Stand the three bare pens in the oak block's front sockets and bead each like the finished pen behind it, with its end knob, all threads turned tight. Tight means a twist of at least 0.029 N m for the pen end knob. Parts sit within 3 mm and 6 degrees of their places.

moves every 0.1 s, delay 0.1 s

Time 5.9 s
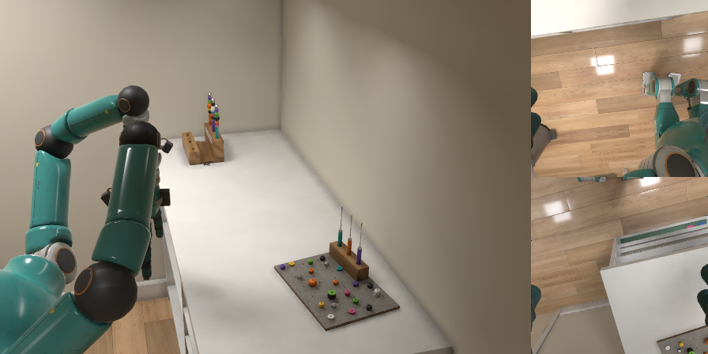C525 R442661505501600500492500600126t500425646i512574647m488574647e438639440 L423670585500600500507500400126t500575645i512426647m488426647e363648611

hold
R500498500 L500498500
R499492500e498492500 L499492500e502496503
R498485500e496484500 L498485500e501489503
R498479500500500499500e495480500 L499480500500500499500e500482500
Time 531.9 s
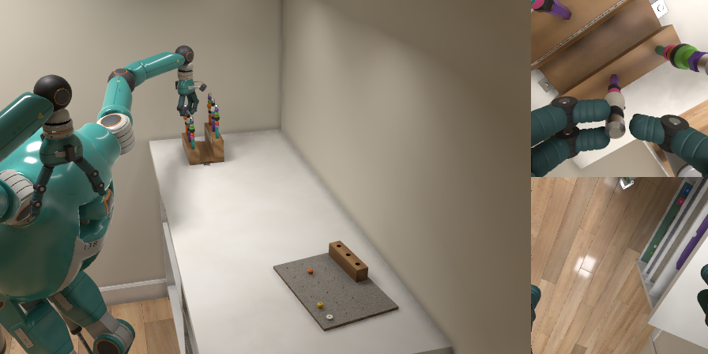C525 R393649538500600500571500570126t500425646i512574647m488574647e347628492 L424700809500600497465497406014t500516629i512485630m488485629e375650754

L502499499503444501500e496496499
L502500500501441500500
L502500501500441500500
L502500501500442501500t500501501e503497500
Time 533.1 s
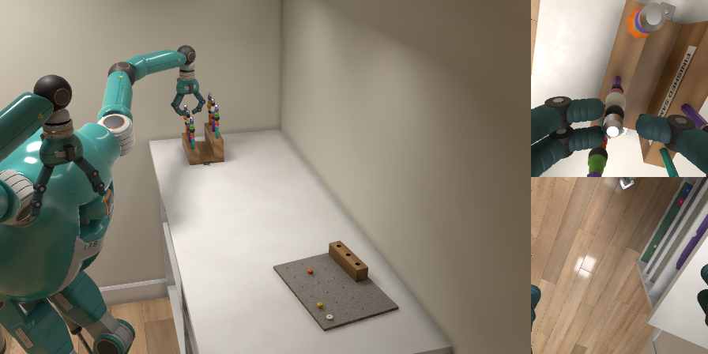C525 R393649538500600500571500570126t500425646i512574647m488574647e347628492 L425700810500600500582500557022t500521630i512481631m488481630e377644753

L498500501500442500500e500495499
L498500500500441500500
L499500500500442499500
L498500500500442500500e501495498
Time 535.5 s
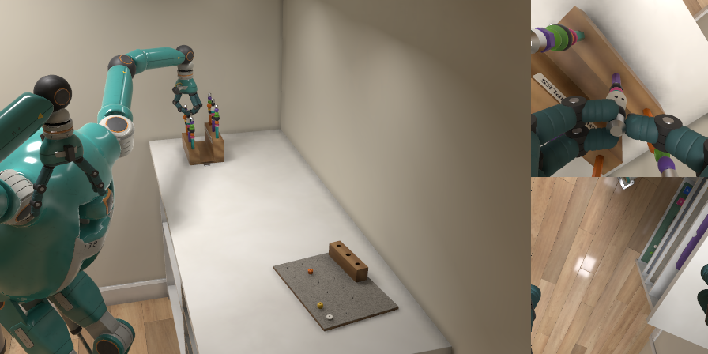C525 R393649537500600500571500570126t500425646i512574647m488574647e347628492 L423700810500600500418500557003t500512629i512491630m488492630e378638751

L501500501501558500500t500495497i500505498m500503498e499508504
L502500501501558500500
L502500500500559500500
L502500499500559501500e500507502
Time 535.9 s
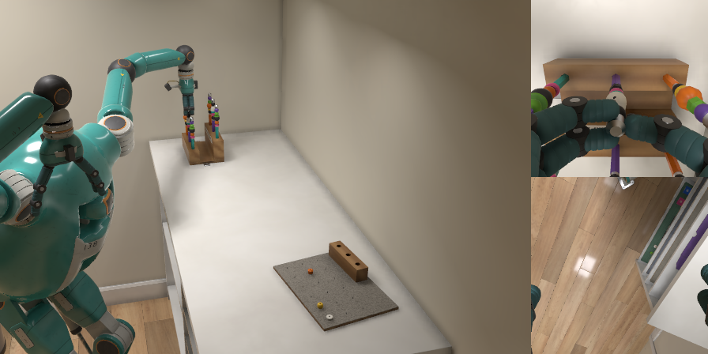C525 R393649538500600500571500570126t500425646i512574647m488574647e347628492 L424700810500600500491500600002t500511629i512492630m488493630e377642752

L502500499501558500500
L501500499500558500500
L500500499500558500500
L501500498500559500500e498507502
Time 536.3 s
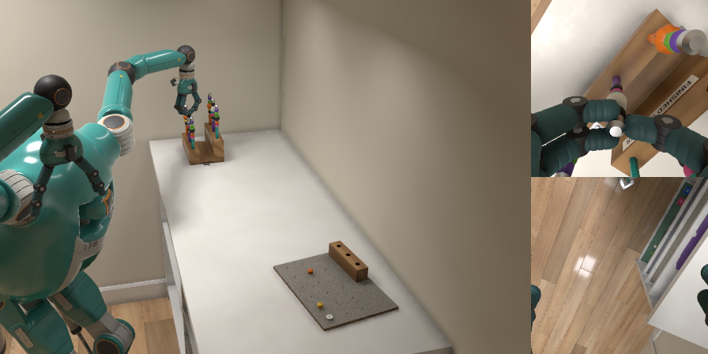C525 R393649538500600500571500570126t500425646i512574647m488574647e347628492 L425700810500600500571500570001t500511629i512492630m488493630e377644753

L501500498500559500500
L500500498500558500500
L499500498500558500500e497505501
L499500498500558499500
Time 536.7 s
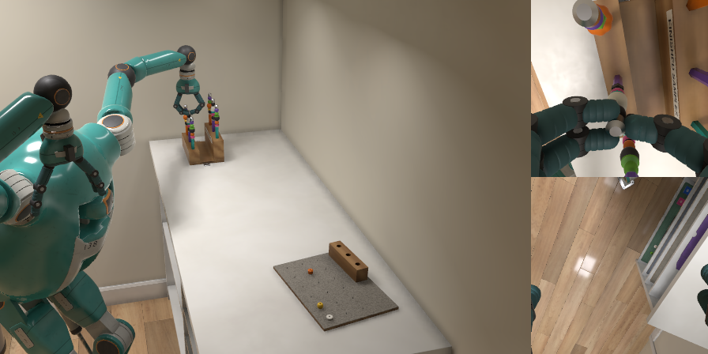C525 R393649538500600500571500570126t500425646i512574647m488574647e347628492 L425700809500600500599500489001t500511629i512492630m488493630e376646753

L499501498500559499500
L498500499500559500500e497505501
L498500499500558500500
L498500500500558500500
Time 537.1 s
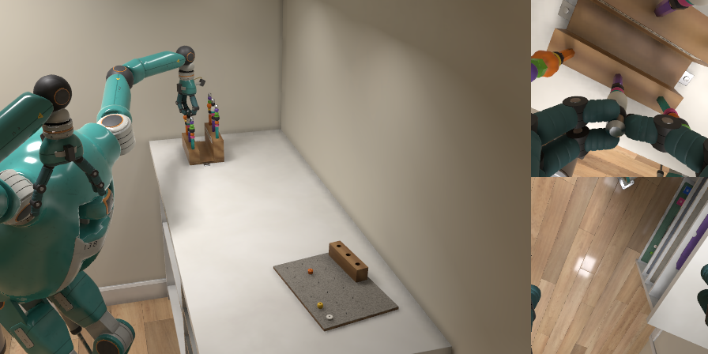C525 R393649538500600500571500570126t500425646i512574647m488574647e347628492 L425700808500600500555500416001t500511629i512492630m488493630e374648753

L498500500500558500500e498505500
L498500500500554500500
L499500500500534500500
L500500500500512500500
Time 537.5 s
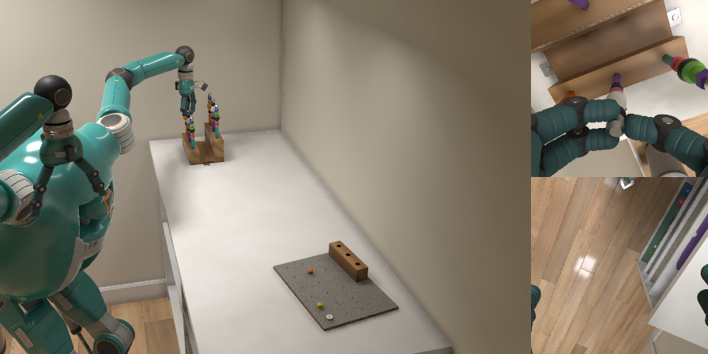C525 R393649538500600500571500570126t500425646i512574647m488574647e347628492 L424700808500600500473500404001t500511629i512492630m488493630e374650754

hold
L500500500500500500500
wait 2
Lt500498499i500501499m500500499
Lt500502500i500496499m500495500
Lt500505501i500493500m500492501
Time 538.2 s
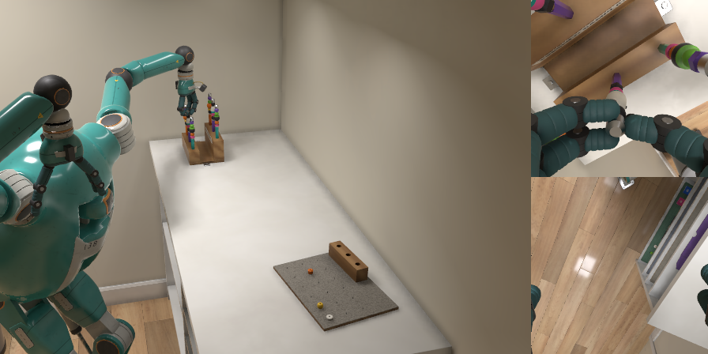C525 R393649538500600500571500570126t500425646i512574647m488574647e347628492 L424700808500600500463500407002t500511629i512492630m488492630e373650754

Lt500505501i500493500m500493501
Li500495501m500494501
Lt500502500i500496500m500496500
Li500499500m500498500
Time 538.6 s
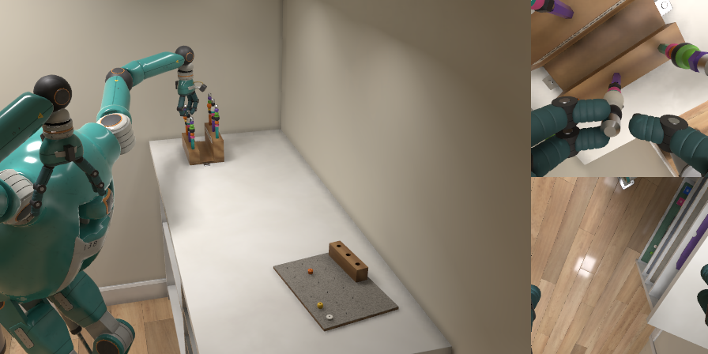C525 R393649538500600500571500570126t500425646i512574647m488574647e347628492 L424700808500600500463500407014t500516630i512485630m488485631e373650754

L500500500500496500500t500504500i500497500m500497500
L501500500500476500500
L502500500500454500500e502499500
L502500500500443500500
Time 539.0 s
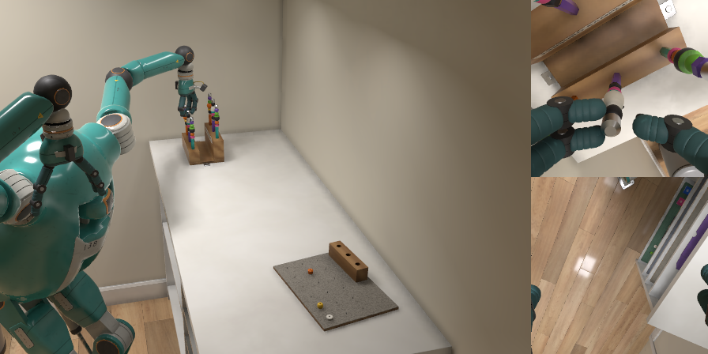C525 R393649538500600500571500570126t500425646i512574647m488574647e347628492 L424700808500600500477500403020t500519629i512482631m488482631e374649754

L502500500500442500500
L502500500500442500500e502497500
L502500501500442500500
L501500502500442500500
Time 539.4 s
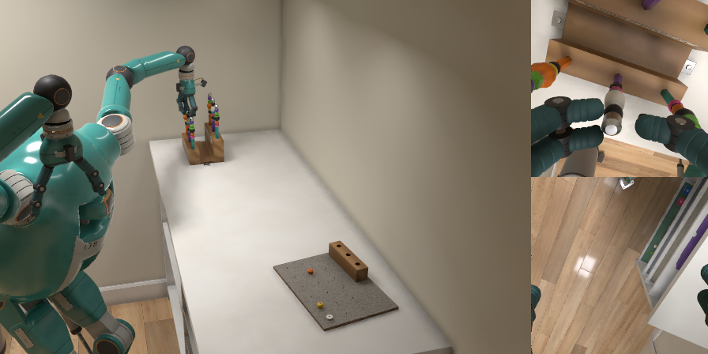C525 R393649537500600500571500570126t500425646i512574647m488574647e347628492 L425700808500600500559500420022t500520630i512481631m488481631e374648753

L501500502500441500500e503496500
L501499502500441500500
L500500502500442500500
L499500502500442500500e502497499
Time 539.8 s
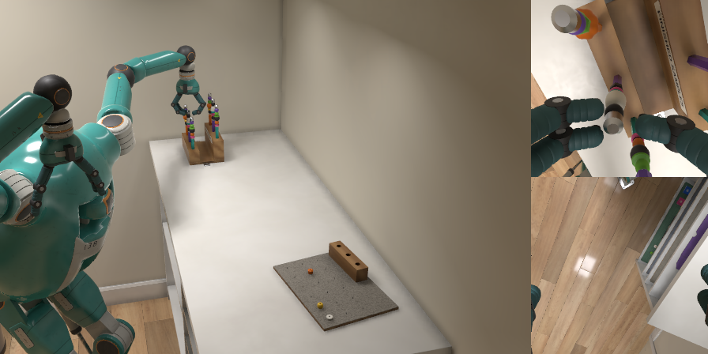C525 R393649538500600500571500570126t500425646i512574647m488574647e347628492 L425700809500600500600500495022t500520630i512481631m488481631e376646753

L499500502500442500500
L499500502500442500500
L499499501500441500500e501495499
L499499501499442500500
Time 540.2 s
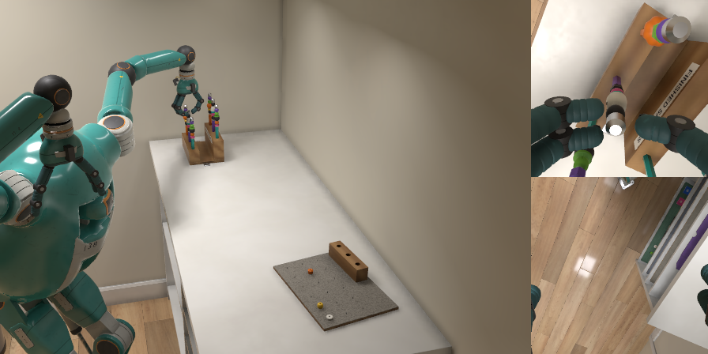C525 R393649538500600500571500570126t500425646i512574647m488574647e347629492 L425700810500600501568500573022t500520630i512481631m488481631e377644752

L498500501499442500500
L498500500500441500500e499494498
L499500499500442500500
L499500499500442500500
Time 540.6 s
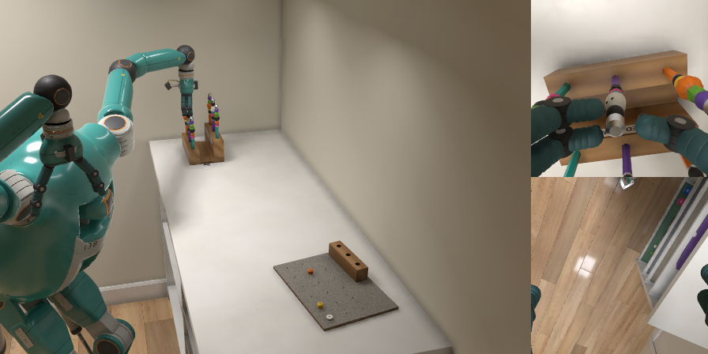C525 R393649538500600500571500570126t500425646i512574647m488574647e347628492 L424700810500600500486500599022t500520630i512481631m488481631e377641752

L499500499500442500500t500498500m500501500e500493497
L499500498500442500500t500499500i500502500m500502500
L499500499500446500500t500495500i500504500m500504500
L499500499500466500500t500495500i500505500m500505500
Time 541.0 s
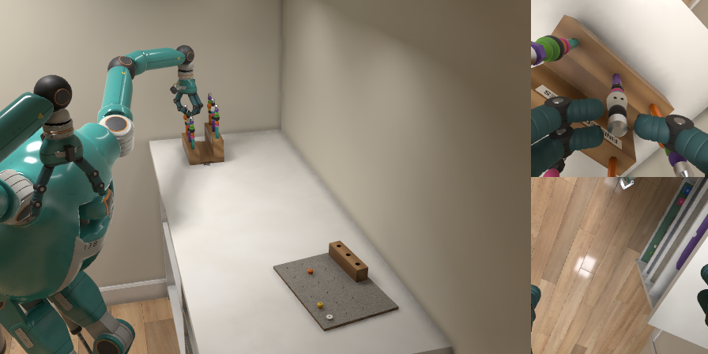C525 R393649538500600500571500570126t500425646i512574647m488574647e347628492 L423700810500600500415500553021t500519630i512481631m488481631e378638751

Li500505500m500505500
L500500500500498499500t500497500i500505500m500505500
Lt500497500i500505500m500505500
Lt500497500i500505500m500505500
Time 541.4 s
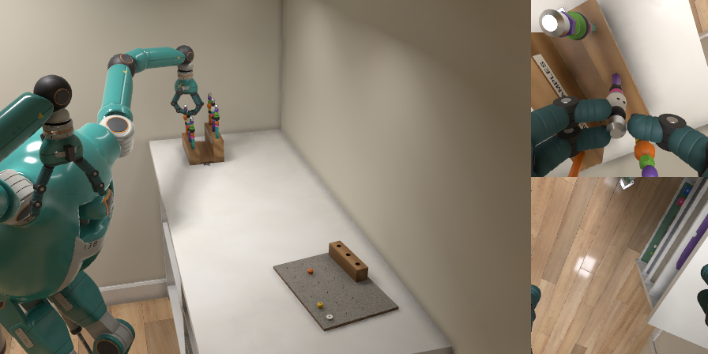C525 R393649538500600500571500570126t500425646i512574647m488574647e347628492 L423700810500600500403500525010t500514630i512487631m488487631e378636750

Lt500499500i500505500m500505500
Lt500502500i500505500m500500499
Lt500500499i500501499m500501499
Lt500497498i500501498m500502498
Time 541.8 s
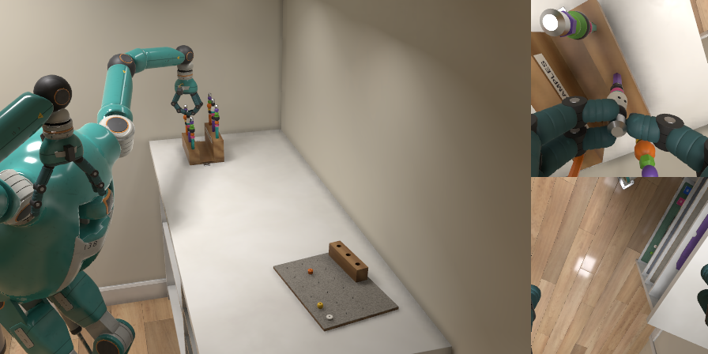C525 R393649537500600500571500570126t500425646i512574647m488574647e347628492 L423700810500600500403500525005t500514630i512492631m488490631e378636750

Lt500495497i500502498m500504498
Lt500496498
L500499500500504500500
L500500501500524500500t500497499e499507503
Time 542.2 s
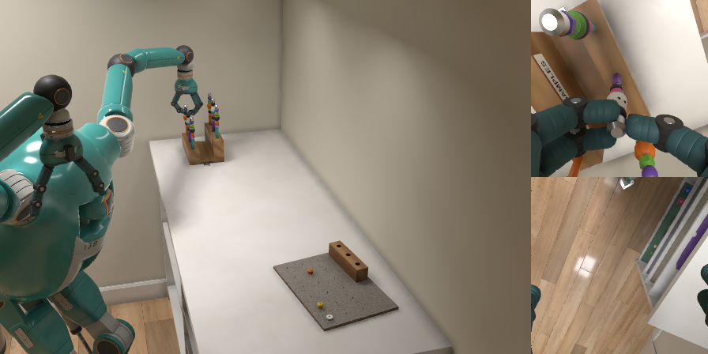C525 R393649538500600500571500570126t500425646i512574647m488574647e347628492 L423700810500600500403500525003t500512629i512492630m488491630e378636750

L501500502500546500500
L501500502500557501500
L501500501500558501500t500496498m500504499e499508503
L502500500500558500500i500503498m500504498
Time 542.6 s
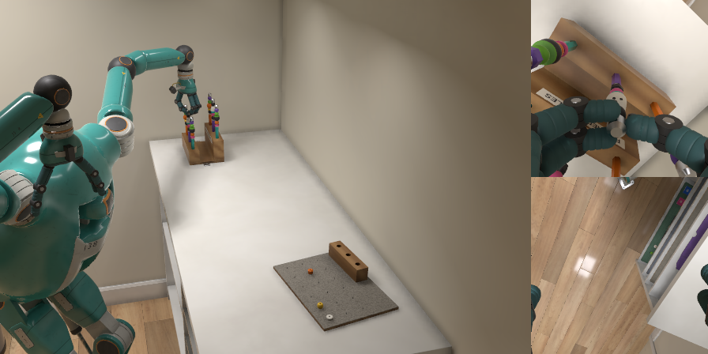C525 R393649538500600500571500570126t500425646i512574647m488574647e347628492 L423700810500600500432500574003t500512629i512492630m488491630e378639751

L502500500500558500500
L502500500501558500500t500495498m500505498e499508502
L502500500500558500500
L501500499500558500500
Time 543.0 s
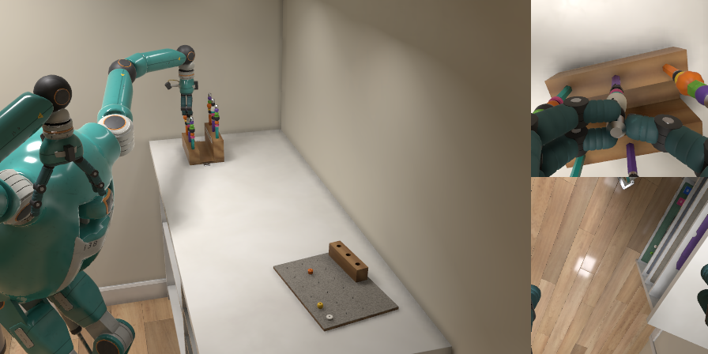C525 R393649537500600500571500570126t500425646i512574647m488574647e347628492 L424700810500600500514500599002t500511629i512493630m488492630e377642752

L501500499500559500500
L501501499500559500500e498507502
L501501498500559500500
L500500498500558500500
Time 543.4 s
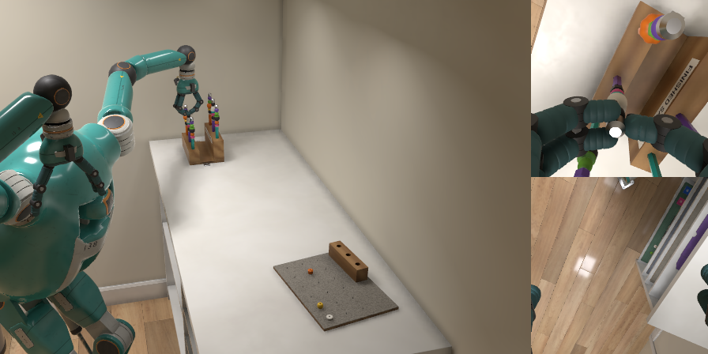C525 R393649537500600500571500570126t500425646i512574647m488574647e347628492 L425700810500600500585500552002t500511629i512493630m488492630e377645753

L499500498500558500500e496505501
L500500498500558499500
L499500498500558499500
L499500498500558500500e497505500
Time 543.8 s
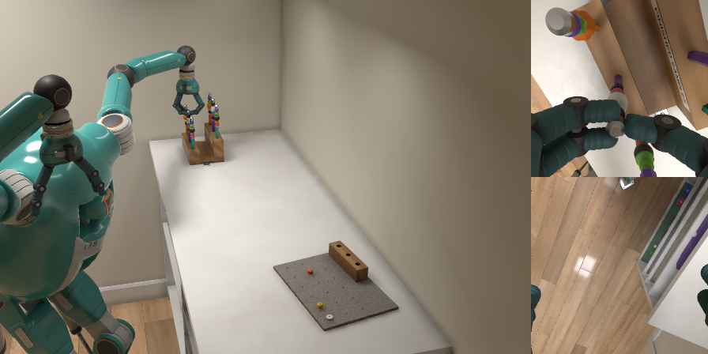C525 R393649538500600500571500570126t500425646i512574647m488574647e347628492 L425700809500600500595500468002t500511629i512493630m488492631e375647753

L498500499501558500500
L498500499500559500500
L498500500500558500500e498505501
L498500500500558500500
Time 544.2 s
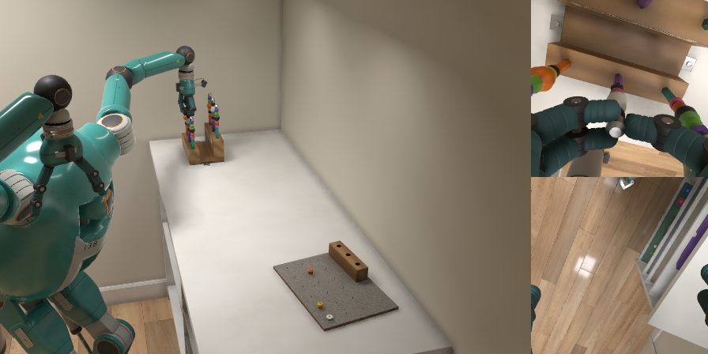C525 R393649538500600500571500570126t500425646i512574647m488574647e347628492 L424700808500600500536500407002t500511629i512493630m488492631e374648753

L498500500500555500500
L499500500500534500500
L500500500500512500500
hold
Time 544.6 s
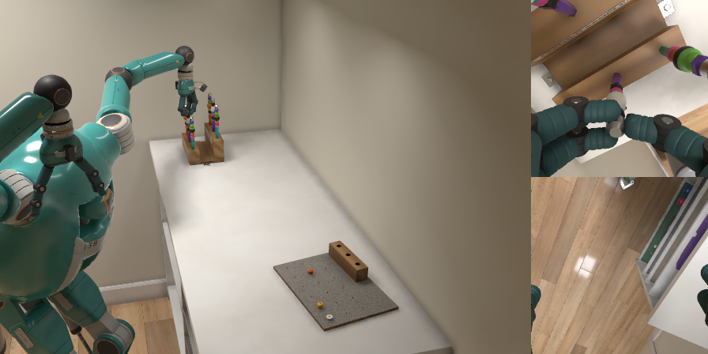C525 R393649538500600500571500570126t500425646i512574647m488574647e347628492 L424700808500600500465500406002t500511629i512493630m488492631e373649754

hold
Lm500504498
Lt500498498i500501499m500501498
Lt500502499i500496500m500496499
Lt500505501i500492501m500493500
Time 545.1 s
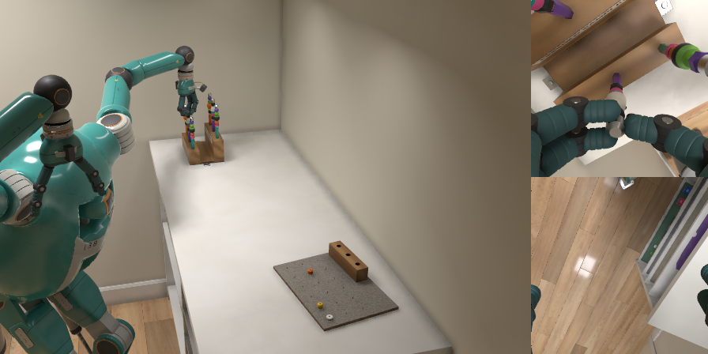C525 R393649538500600500571500570126t500425646i512574647m488574647e347628492 L424700808500600500463500407003t500511629i512492630m488491630e373649754

Lt500505501
Lt500504501i500493501m500495501
Lm500496500
Li500497500
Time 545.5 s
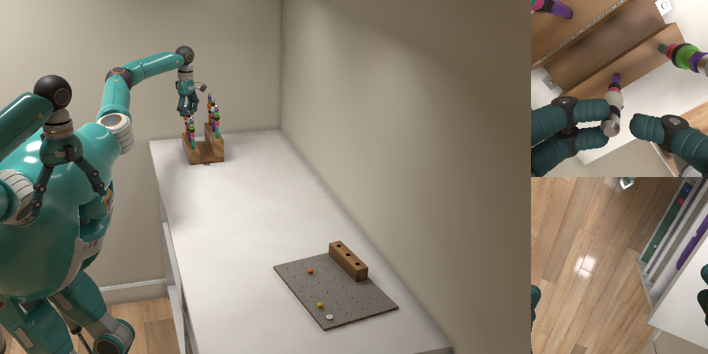C525 R393649537500600500571500570126t500425646i512574647m488574647e347628492 L424700808500600500463500407015t500516630i512484631m488484631e373649754

L500500500500496500500t500503500i500497500m500497500
L500500500500476500500t500503500e500503500
L501500500500455500500t500503500
L502500500500445500500
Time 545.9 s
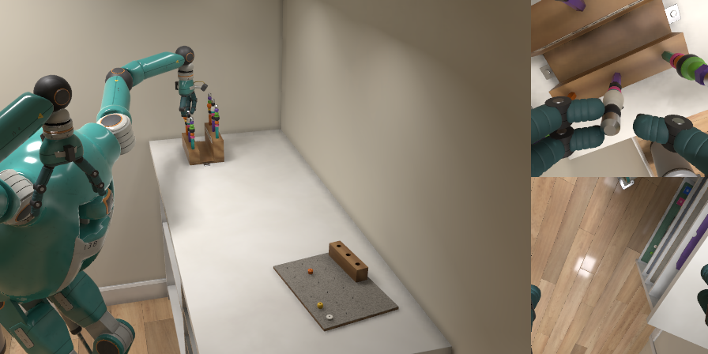C525 R393649537500600500571500570126t500425646i512574647m488574647e347628492 L424700808500600500487500401021t500519629i512481631m488481631e374650754

L502500500500443500500e502497500
L502500501500443500500
L502500501500442500500
L501500502500442500500e502496499
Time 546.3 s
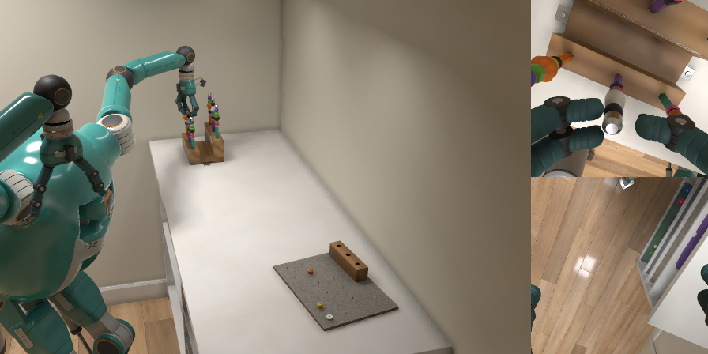C525 R393649538500600500571500570126t500425646i512574647m488574647e347628492 L425700809500600500566500425022t500520629i512481631m488481631e375648753

L501500502500442500500
L501500502500443500500
L501500502500443500500e502497499
L500500502500443500500
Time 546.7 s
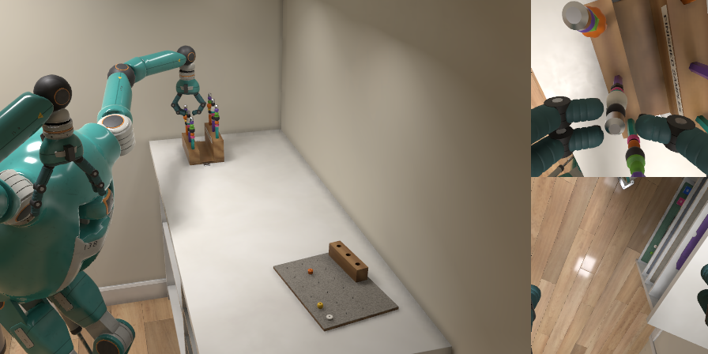C525 R393649538500600500571500570126t500425646i512574647m488574647e347628492 L425700810500600500600500502022t500520629i512481631m488481631e376646753

L500500501500442500500
L499499501500442500500e501496499
L499499501500442500500
L498500502500442500500
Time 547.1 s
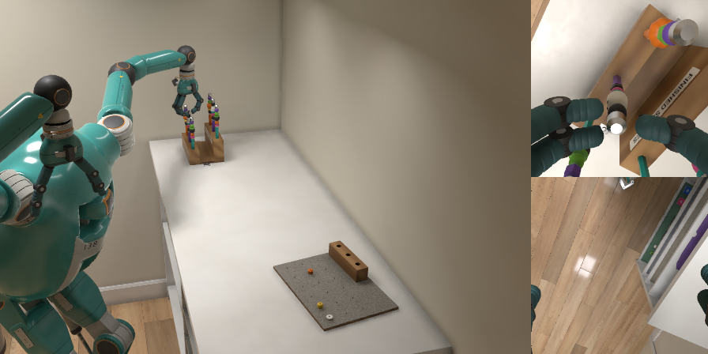C525 R393649537500600500571500570126t500425646i512574647m488574647e347628492 L425700810500600500563500578022t500520629i512481631m488481631e377644753

L498500501500442500500e501495499
L498500500500443500500
L498500500500443500500
L498500500500443500500e500495498
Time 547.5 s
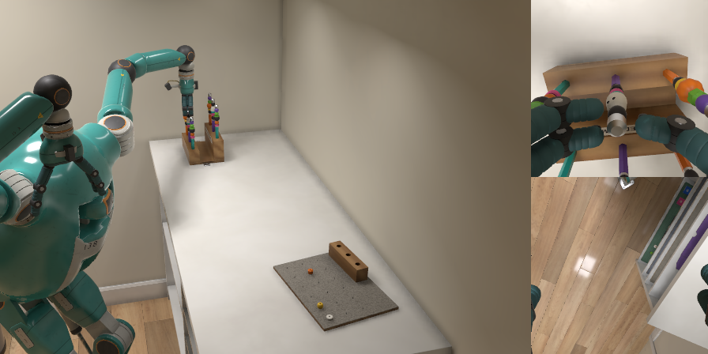C525 R393649538500600500571500570126t500425646i512574647m488574647e347628492 L424700810500600501481499598022t500520629i512481631m488481631e377642752

L499500499500442499500t500499500i500501500m500501500
L499500498500442499500i500502500
L499499498499446500500t500495500i500505500m500504500
L500499499499467500500t500495500i500505500m500505500e501497498
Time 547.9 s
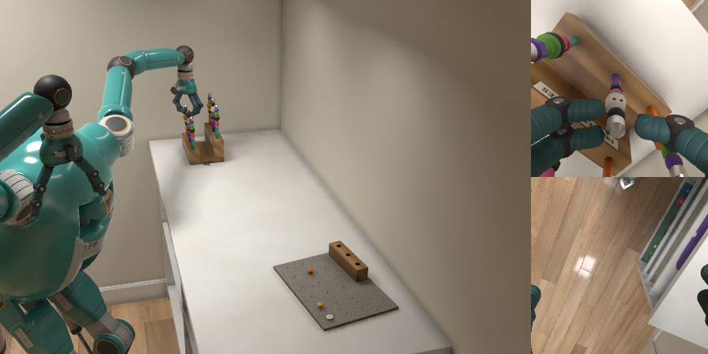C525 R393649538500600500571500570126t500425646i512574647m488574647e347628492 L423700810500600501413500550020t500519629i512482631m488482631e377638751

L500500500500488500500i500505500m500505500
Lt500497500i500505500m500505500
Lt500497500i500505500m500505500
Lt500497500i500506500m500505500
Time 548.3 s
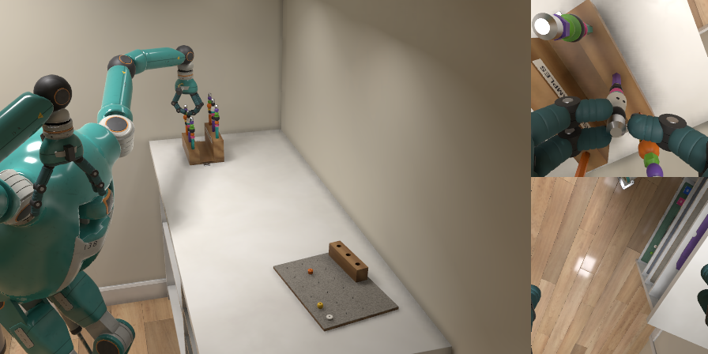C525 R393649538500600500571500570126t500425646i512574647m488574647e347628492 L423700810500600500405500531009t500514630i512488631m488488631e378638750

Lt500496500i500506500m500505500
Lt500501500i500506500m500500499
Lt500499499i500501499m500501499
Lt500497497i500501497m500503498
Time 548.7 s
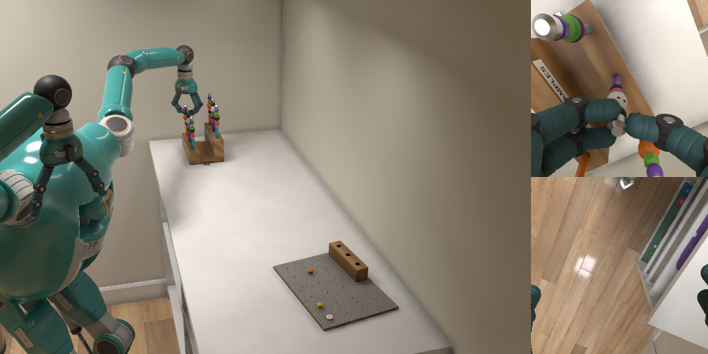C525 R393649538500600500571500570126t500425646i512574647m488574647e347628492 L423700810500600500405500532005t500513630i512493632m488490631e378638750

Lt500496497i500502497m500504498
Lt500497498i500502498m500503498
L500500500500504500500t500497499m500503499
L500500501500524500500
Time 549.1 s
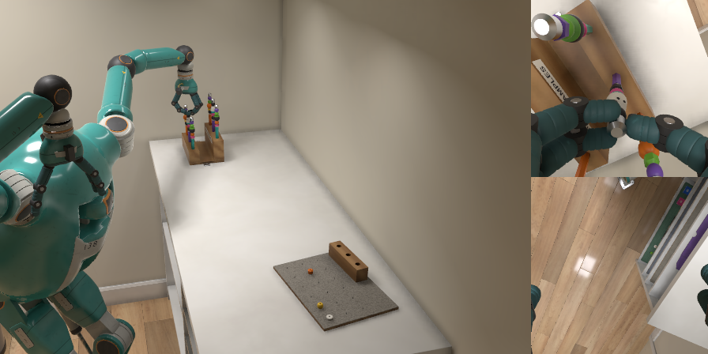C525 R393649538500600500571500570126t500425646i512574647m488574647e347628492 L423700810500600500405500532003t500512629i512493630m488491630e377638750

L500500501500545500500i500503499
L501500501500555500500m500503499e499509503
L502500501500557500500t500496498m500504498
L502500501500557500500i500503498
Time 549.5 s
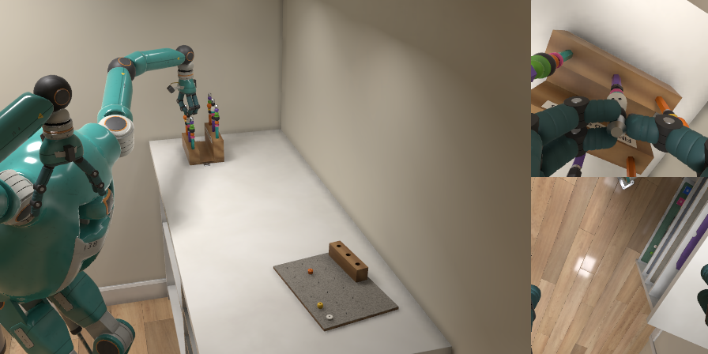C525 R393649537500600500571500570126t500425646i512574647m488574647e347628492 L424700810500600500446500584003t500512629i512493630m488491630e377640751

L502500501501558500500t500495498e499508503
L502501500501558500500i500504498m500504498
L501501499500558500500
L501500499500557500500
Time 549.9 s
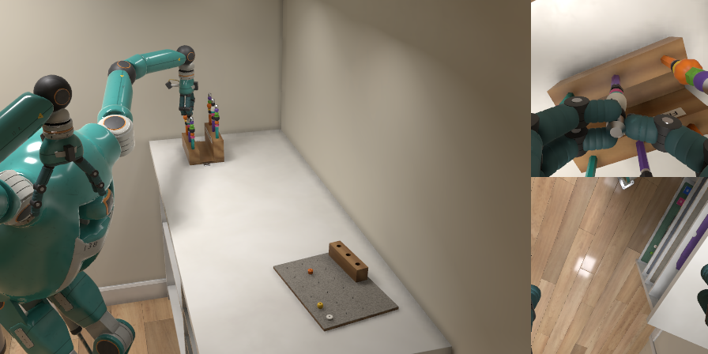C525 R393649538500600500571500570126t500425646i512574647m488574647e347629492 L425700810500600500529500596002t500511629i512493630m488491630e377643752

L501500499500557500500e498507502
L501500499500558500500
L501500499501557500500
L500500498501557500500e497505501
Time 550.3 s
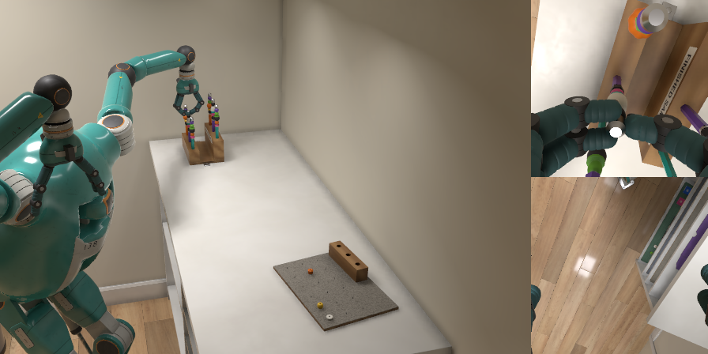C525 R393649538500600500571500570126t500425646i512574647m488574647e347628492 L425700810500600500592500539002t500511629i512493630m488491630e377645753

L500500498500557500500
L500500498500558500500
L499500498500558500500e496505501
L498500498500557500500
